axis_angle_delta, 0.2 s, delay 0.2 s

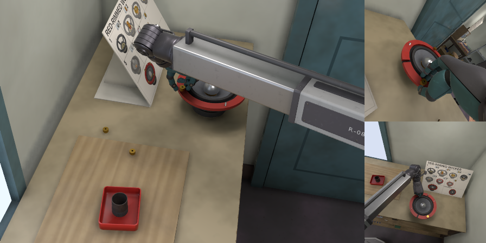R 751 -254 115, -1 -1 -100, -75 -67 1, 21, tips 15 29 122, 24 66 122, 6 66 123, -8 30 71, -17 31 61. Base. Camera 383 818 1059, 23 -68 -70, -92 -37 7

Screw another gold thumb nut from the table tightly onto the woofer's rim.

position: -0.2 0.1 0.1; rotation: 0.01 0.01 1.00 46.3; gripper: 2.3; thumb: 0.0 0.0 0.0; index: 0.0 0.1 0.0; middle: 0.0 0.0 0.0; ring: 0.0 0.2 0.6; little: 0.0 0.1 0.7
